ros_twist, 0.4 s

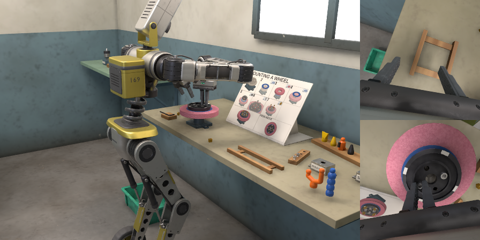R 334 -39 120, 0 0 -100, -55 84 0, 11. L 417 254 94, 50 5 -87, 9 -100 0, 82. Base. Camera -749 -1562 619, 50 81 -30, 85 -52 0

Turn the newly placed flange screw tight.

right_twist: {linear: {x: 0.000, y: 0.000, z: 0.000}, angular: {x: 0.00, y: 0.00, z: -2.23}}
right_gripper: {position: 0.000}
left_twist: {linear: {x: 0.000, y: 0.000, z: 0.000}, angular: {x: 0.00, y: 0.00, z: 0.00}}
left_gripper: {position: 0.082}
cmd_vel: {linear: {x: 0.000, y: 0.000}, angular: {z: 0.000}}
